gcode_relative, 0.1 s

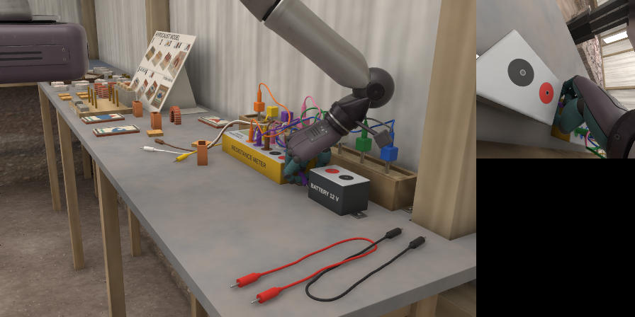R 550 -87 14, 10 40 -91, -99 12 -5, 0, tips 17 36 105, 19 56 107, 7 44 69, -10 40 61, -21 39 55. Base. Camera 28 -824 352, 43 85 -31, 89 -45 1

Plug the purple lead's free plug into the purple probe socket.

G91 G1 X-2.3 Y0.9 Z10.9
M100 (middle) 0.0 0.0 -1.9
M100 (ring) 0.1 0.0 -1.9
M100 (little) -0.6 -0.1 -1.6
